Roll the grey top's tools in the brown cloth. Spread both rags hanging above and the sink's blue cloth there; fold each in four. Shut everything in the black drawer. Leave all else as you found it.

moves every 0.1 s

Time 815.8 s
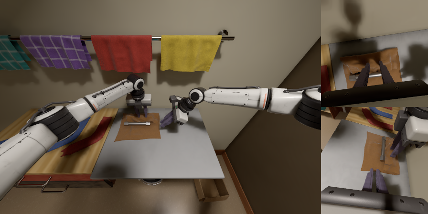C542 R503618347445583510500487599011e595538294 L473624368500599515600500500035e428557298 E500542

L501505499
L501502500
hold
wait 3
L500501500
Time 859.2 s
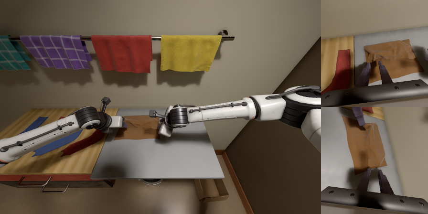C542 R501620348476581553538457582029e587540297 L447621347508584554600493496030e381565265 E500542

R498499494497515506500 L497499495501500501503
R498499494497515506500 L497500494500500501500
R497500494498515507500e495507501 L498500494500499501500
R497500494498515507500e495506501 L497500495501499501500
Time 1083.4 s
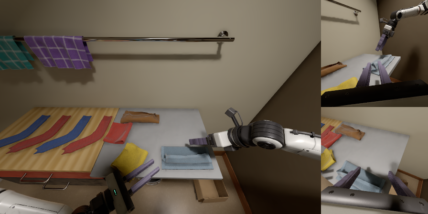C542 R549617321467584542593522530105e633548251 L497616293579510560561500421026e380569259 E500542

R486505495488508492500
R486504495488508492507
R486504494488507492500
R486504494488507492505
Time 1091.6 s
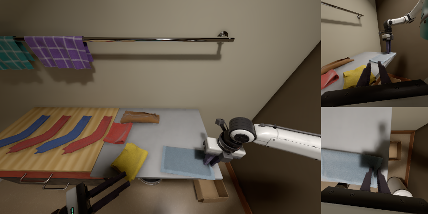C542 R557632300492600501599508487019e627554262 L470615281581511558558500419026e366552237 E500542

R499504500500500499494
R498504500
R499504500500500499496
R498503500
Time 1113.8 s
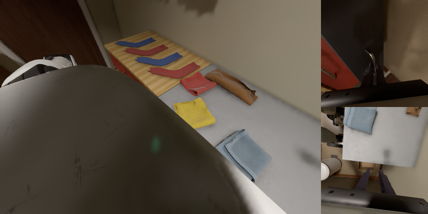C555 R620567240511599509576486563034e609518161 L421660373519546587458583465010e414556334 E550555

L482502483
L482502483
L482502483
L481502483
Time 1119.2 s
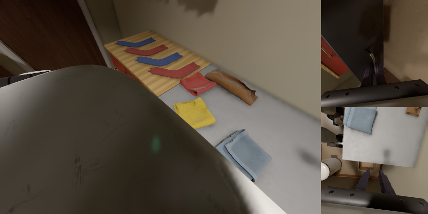C555 R620567240511599509576486563034e609518161 L385660343519546587457583465010e407571318 E550555

L496502493
L496502493
L496502493
L496502493
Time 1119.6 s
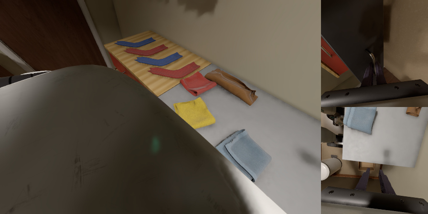C555 R620567240511599509576486563034e609518161 L383660342519546587457583465010e407572317 E550555

L494502492
L493502490
L500500500500500500500
L501501499499500501500
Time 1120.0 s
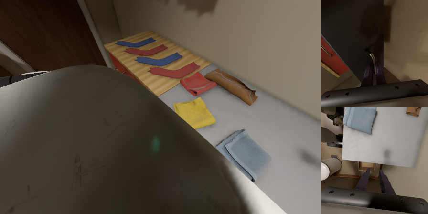C555 R620567240511599509576486563034e609518161 L383660342519546587458584465010e407572317 E550555

hold
hold
R500500499
L500501499
L501501498499500501522
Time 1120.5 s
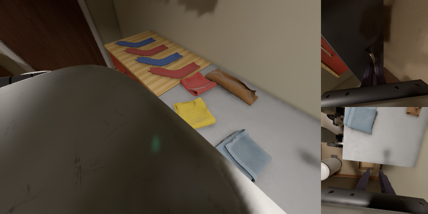C555 R620567240511599509576486563034e609518161 L383660342519546587458584465010e407572317 E550555

L501502498
hold
hold
hold
hold
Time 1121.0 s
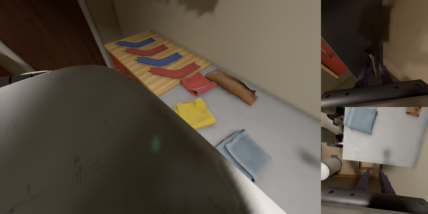C555 R620567240511599509576486563034e609518161 L384660342519547586457583464032e407572317 E550555

hold
R500500501 L498496494
L497492487500500500503
L496487483
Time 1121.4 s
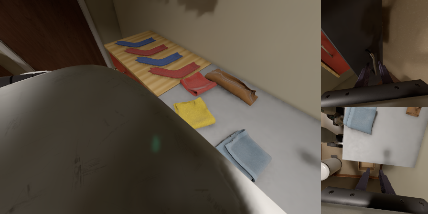C555 R620567240511599509576486563034e609518161 L383658338519547586457583464032e406571317 E550555

L495483482e492491497
L496477485
L498471489
L500467493e492477509
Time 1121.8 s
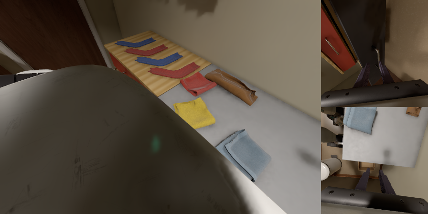C555 R620567240511599509576486563034e609518161 L381647332518547586457583464035e403566318 E550555

L502465496
L505466500
L508469503500501500500
L513473508499503500500
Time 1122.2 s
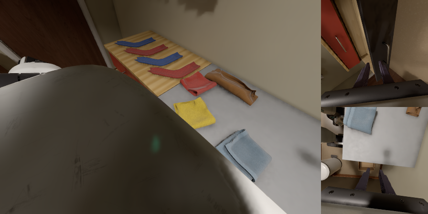C555 R620567240511599509576486563034e609518161 L384632332519548586456582463035e402554323 E550555

L518476513498503499500
L522477516498503499500
L523478516498504499500
L524479517498504499500
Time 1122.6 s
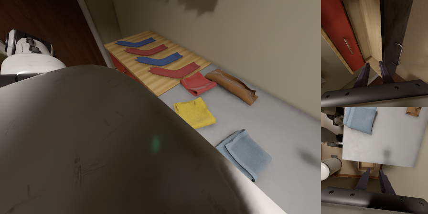C555 R620567240511599509576486563034e609518161 L392623338522551583455581463035e405539331 E550555

L524480517498503499500
L525482517498503500500
L526484517497504500500
L528485518496504500500
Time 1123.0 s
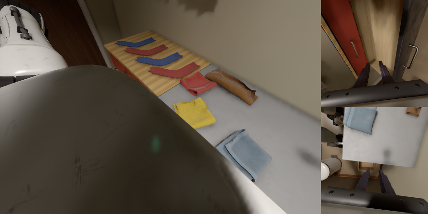C555 R620567240511599509576486563034e609518161 L404615346526554580454580461035e410523336 E550555

L528486518496504500500
L528487517496504500500
L528487517496504500500
L528487518496504500500
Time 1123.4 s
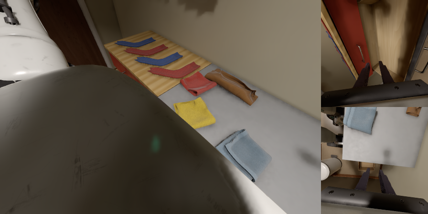C555 R620567240511599509576486563034e609518161 L418608355530559575451577459035e418506336 E550555

L527487517496504500500
L525488516497504500500
L523489514497503500500
L518491511497502499500
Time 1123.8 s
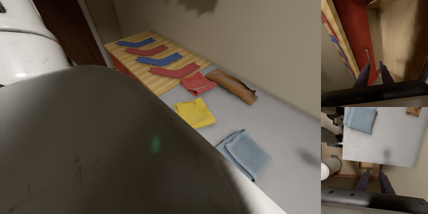C555 R620567240511599509576486563034e609518161 L429603361534563570449575457035e426492335 E550555

L513494508498502499500
L507497505
hold
hold
hold
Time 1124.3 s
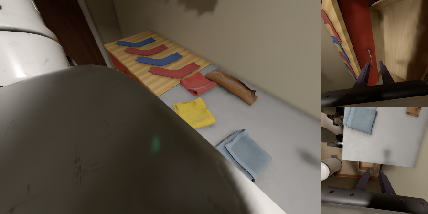C555 R620567240511599509576486563034e609518161 L431602363535564569449574457035e429489334 E550555

R500499500 L500500500
R500498500e500497500 Le497499500
R500495500e500494500 Le495499501
R500492500e500492500 L500501500e494499502
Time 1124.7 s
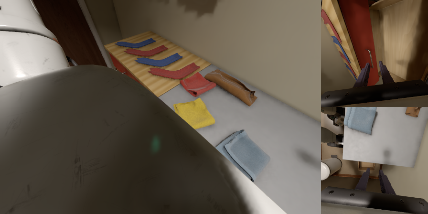C555 R620567240511599509576486563034e609518161 L431604363535564569449574457035e428490334 E550555

R500490500e500490500 Le493499503
R500488500e500487500 Le491499503
R500486500e500485500 Le490499504
R500484500e500484500 Le490499504
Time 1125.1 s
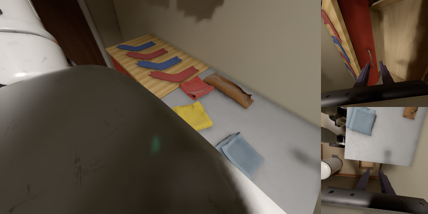C555 R620567240511599509576486563034e609519161 L431610363535563569449575457035e424496335 E550555

R500482500e500482500 Le489499503
R500481500e500480500 Le489499503
R500480500e500479500 Le489499503
R500479500e500479500 Le489499502
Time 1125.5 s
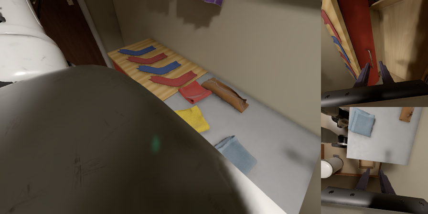C555 R620567240511599509576486563034e609519161 L431619363535563569449575458035e420505337 E550555

R500479500e500479500 Le490499501
R500479500e500480500 Le492499501
R500479500e500481501 Le493499501
R500480500e500482501 Le493499500
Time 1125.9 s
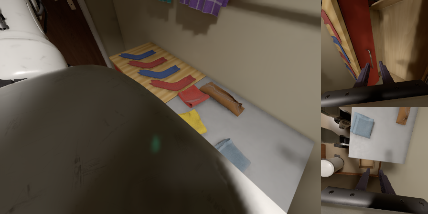C555 R620566240511599509576486563034e609518161 L431627363535563569449575457035e416512337 E550555

R500481500e500483501 Le493499500
R500482500e500482500 Le493498500
R500484500e500481499 Le493498499
R500487500e500483499 Le494498499
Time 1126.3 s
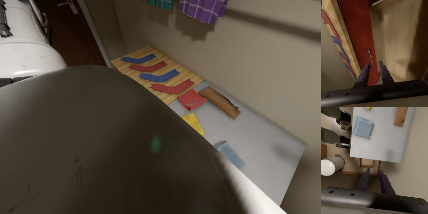C555 R620566240511599509576486563034e609519161 L431635363535564569449574457035e412520337 E550555

R500489500e500487500 L500499500e496498499
R500491500e500491500 Le498498499
R500493500e500493500 Le499499500
R500495500
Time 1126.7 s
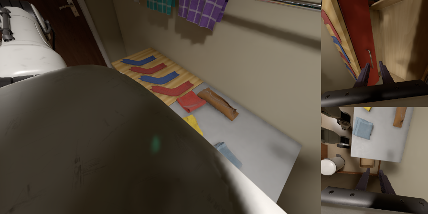C555 R620567240511599509576486563034e609518161 L431639363535564569449575457035e411524337 E550555

hold
hold
hold
L502496503502500498500
L505493506504500495500
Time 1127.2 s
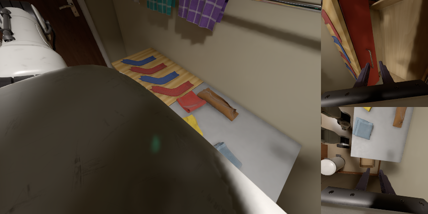C555 R620567240511599509576486563034e609518161 L432639364536562570450576458035e411524337 E550555

L508491509506501492500
L511489512508501490500
L512487514509501489500
L513485514510501488500
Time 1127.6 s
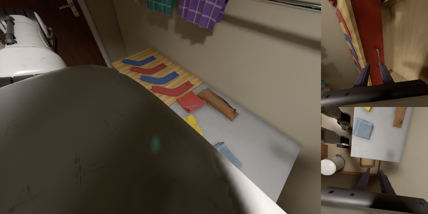C555 R620567240511599509576486563034e609518161 L436634368545549575461586468035e410528336 E550555

L513484514510501487500
L513484514510501487500
L514484513507501487500
L516484511503501486500
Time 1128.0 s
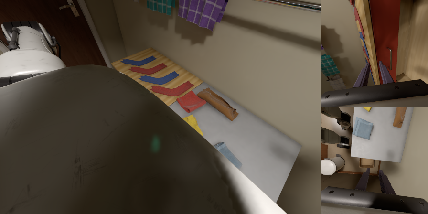C555 R620567240511599509576486563034e609518161 L442627375554528580479596480035e409534335 E550555

L518484509499501485500
L519484508496501485500
L519484507495502485500
L520485507495502485500
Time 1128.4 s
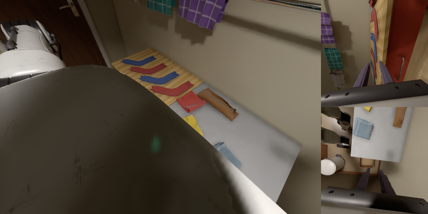C555 R620567240511599509576486563034e609518161 L450620378561518577501597476035e409533335 E550555

L523486508494502486500
L527488510494502488500
L533492511493504493500
L538495512491505496500
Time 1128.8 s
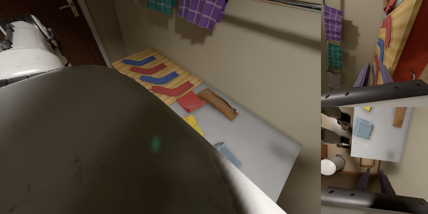C555 R620567240511599509576486563034e609518161 L463615383566515573516593467035e410530336 E550555

L540497514490505497500
L541497514490505497500
L541497512491505497500
L541497510491504499500
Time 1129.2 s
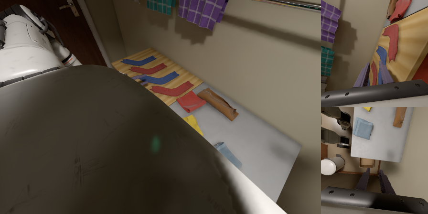C555 R620567240511599509576486563034e609518161 L481613389572521566518586452035e410528336 E550555

L540497505490502503500
L539497498489501506500
L539497491489500509500
L538498487489500511503
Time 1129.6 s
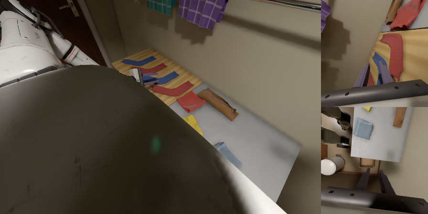C555 R620567240511599509576486563034e609518161 L496612389572534561512580441035e411525336 E550555

L533498487490500510500
L528498488491500509500
L526499490492500508504e506507505
L524499490493499507500
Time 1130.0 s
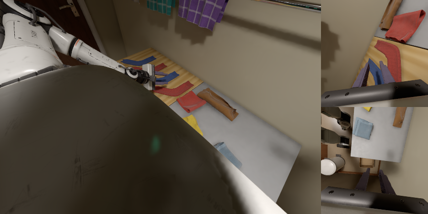C555 R620567240511599509576486563034e609518161 L512611383565554554501570429039e412526338 E550555

L521500491493499507500
L521498493494499507500
L523499489493500508500
L528499480492502510500
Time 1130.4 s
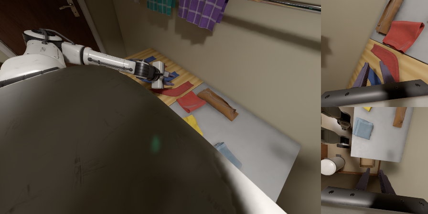C555 R620567240511599509576486563034e609518161 L522611379557566549495562422039e413544337 E550555

L530500471492506511503
L528500464493508511500
L525500462494509510505
L523500462495509510500
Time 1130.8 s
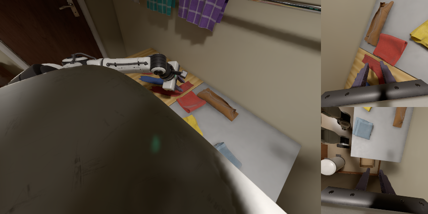C555 R620567240511599509576486563034e609518161 L535611364550579535477551417044e426562339 E550555

L523500463495508510500
L523500463495508510500
L523500463495509510503
L522499462495509510500
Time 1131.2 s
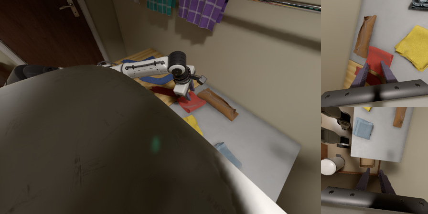C555 R620567240511599509576486563034e609518161 L545610347540589523459540418047e446571341 E550555

L522499462495509510500
L523499462495508510500
L523499463495508510500
L522499463495509510500
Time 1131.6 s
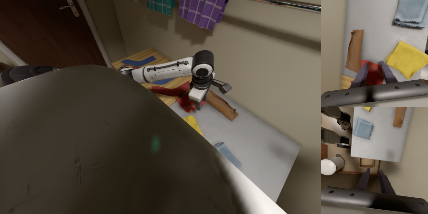C555 R620567240511599509576486563034e609518161 L555610331528595511443526422047e468574340 E550555

L521500462495509510503e545487498
L520501461495508510500e542480499
L518503461496507509500e539481496
L516506460496507508500e536482493
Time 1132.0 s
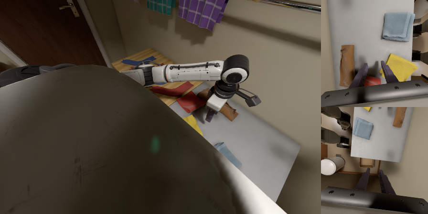C555 R620567240511599509576486563034e609518161 L564611313514599502430511429050e488567338 E550555

L515507461496507508500e535486489
L515506460496507508500e536490483
L515507459496507508500e537488480
L515507460496507508500e535489477
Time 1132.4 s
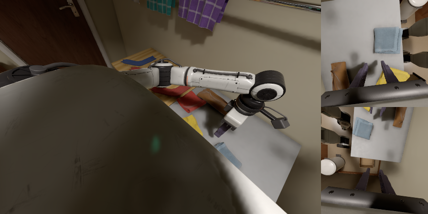C555 R620567240511599509576486563034e609518161 L570614295500600496422497437050e504561331 E550555

L514506463496507508500
L513505465497506507500
L511505470498505506500
L508504477498504504500
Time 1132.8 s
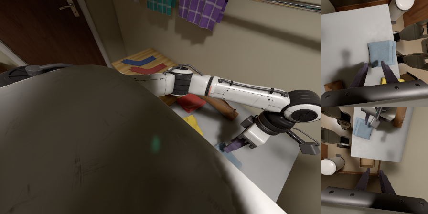C555 R620567240511599509576486563034e609518161 L576616280487599492418485445050e517559318 E550555

L505502486498503502500
L502501494
L501500499
hold
